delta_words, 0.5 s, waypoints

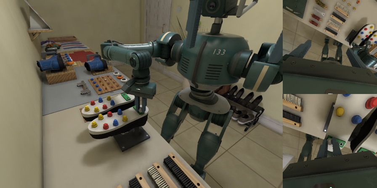R 0 354 466, 1 100 0, -92 1 39, 16. L 136 46 225, 0 100 0, -74 0 68, 110. Base. Camera 527, 0 52 86, 100 -1 0

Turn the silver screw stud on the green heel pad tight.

R near 1 tipaway 1 cw 61 close 16 L right 0 B500500500
